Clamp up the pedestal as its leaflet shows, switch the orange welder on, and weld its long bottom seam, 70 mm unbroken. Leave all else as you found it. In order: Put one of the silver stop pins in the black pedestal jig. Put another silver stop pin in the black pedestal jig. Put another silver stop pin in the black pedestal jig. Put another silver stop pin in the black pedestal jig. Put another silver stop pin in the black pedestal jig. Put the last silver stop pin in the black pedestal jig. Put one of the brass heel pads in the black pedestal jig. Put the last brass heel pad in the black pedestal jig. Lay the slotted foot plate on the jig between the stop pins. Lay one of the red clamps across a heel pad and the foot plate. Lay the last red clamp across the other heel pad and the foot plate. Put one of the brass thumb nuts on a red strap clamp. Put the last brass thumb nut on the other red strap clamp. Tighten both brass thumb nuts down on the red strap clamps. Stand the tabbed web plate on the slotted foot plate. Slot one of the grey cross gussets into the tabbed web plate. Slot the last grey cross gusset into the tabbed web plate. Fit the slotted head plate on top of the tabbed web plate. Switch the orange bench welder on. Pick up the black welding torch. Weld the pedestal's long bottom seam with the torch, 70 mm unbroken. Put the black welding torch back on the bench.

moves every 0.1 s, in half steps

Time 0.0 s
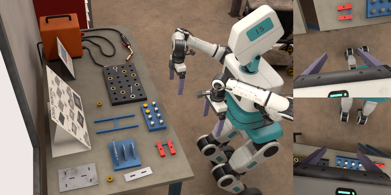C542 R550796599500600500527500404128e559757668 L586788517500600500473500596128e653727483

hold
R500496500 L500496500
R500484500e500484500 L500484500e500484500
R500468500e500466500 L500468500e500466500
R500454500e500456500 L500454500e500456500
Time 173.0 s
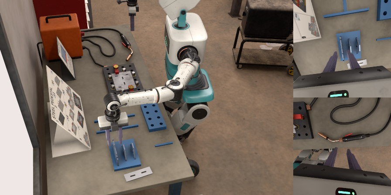C542 R485790748500600500494500600040e534748798 L471806503500600501597500526040e539747533

L498502500498500500490
L500506500
L500510500
L500510500
L500510500500502500500
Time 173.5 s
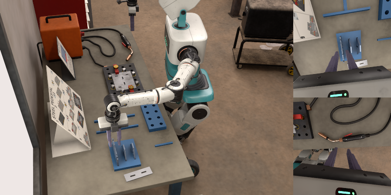C542 R485790748500600500494500600040e534748798 L471808503500600500597500526030e540748533

L500510500
L500510500
L500510500
L500514500
L498520500
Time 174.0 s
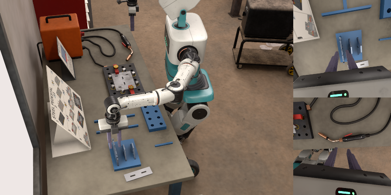C542 R485790748500600500494500600040e534748798 L471811503500600500597500525030e540749532

L498526500
L500534500
L500538500
L500538500
L500530500
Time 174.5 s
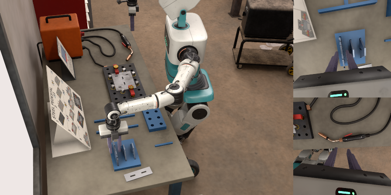C542 R485790748500600500494500600040e534748798 L471821503500600500597500525030e540752532

L502516500
hold
hold
hold
L500498500500500500470
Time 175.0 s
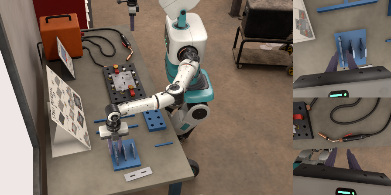C542 R485790748500600500494500600040e534748798 L471822503500600500597500525030e541752532

hold
L500500500
hold
hold
hold
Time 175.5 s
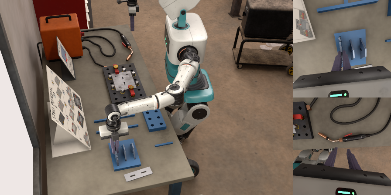C542 R485790748500600500494500600040e534748798 L471821503500600500597500525006e541752532

L498484502e496488501
L499450506e502478502
L499430524
L500440559
L500464585
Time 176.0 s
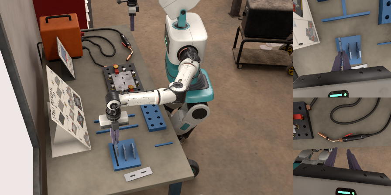C542 R485790748500600500494500600040e534747798 L471810512499600499597501525006e543749531

L500484599
L500494603
L499496607
L501496607e498490502
L501496607
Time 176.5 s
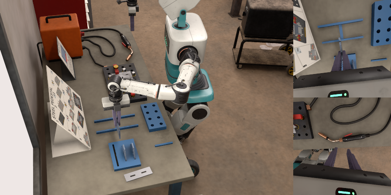C542 R485790748500600500494500600040e534748798 L472808540500600499597501525006e546748531

L499494609
L499496607
L499496607
L501496607
L501496607e458480518
